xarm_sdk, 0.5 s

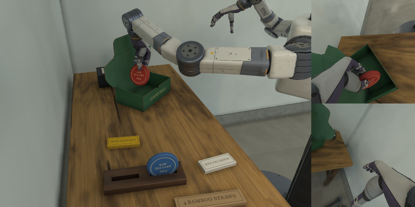R 492 -251 278, 17 0 -99, 99 -1 17, 96, tips 15 -12 123, 21 106 124, 4 106 125, -13 107 122, -28 104 102. L 678 246 173, -2 35 -94, -6 93 35, 11, tips 15 -33 125, 21 -59 126, 4 -59 125, -13 -58 121, -28 -55 109. Base. Camera 41 1093 607, 47 -72 -51, -83 -55 0
right.set_servo_cartesian([492.5, -250.6, 278.1, 170.3, -0.1, 89.6])
right.set_gripper_position(850)
right.move_thumb(15.0, -12.1, 123.0)
right.move_index(21.1, 105.7, 124.2)
right.move_middle(4.0, 106.4, 125.3)
right.move_ring(-12.5, 106.8, 121.6)
right.move_little(-28.1, 104.4, 102.2)
left.set_servo_cartesian([678.4, 246.0, 173.0, 159.3, 0.2, -176.4])
left.set_gripper_position(98)
left.move_thumb(15.3, -32.9, 124.7)
left.move_index(21.1, -59.2, 126.1)
left.move_middle(4.0, -58.7, 125.3)
left.move_ring(-12.8, -57.7, 121.4)
left.move_little(-28.0, -55.0, 108.9)
base.move(0.0, 0.0, 0.0)

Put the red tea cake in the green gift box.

right.set_servo_cartesian([491.9, -250.2, 278.7, 170.3, -0.2, 89.7])
right.move_thumb(14.9, -12.0, 123.1)
right.move_index(21.1, 105.6, 124.3)
right.move_middle(3.9, 106.3, 125.3)
right.move_ring(-12.6, 106.7, 121.6)
right.move_little(-28.2, 104.3, 102.2)
left.set_servo_cartesian([686.6, 225.2, 170.1, 157.9, -0.1, -179.4])
left.set_gripper_position(0)
left.move_thumb(15.4, -46.1, 120.7)
left.move_index(20.5, -50.1, 123.1)
left.move_middle(4.1, -55.1, 123.8)
left.move_ring(-12.6, -56.0, 120.8)
base.move(-0.1, 0.1, 0.0)
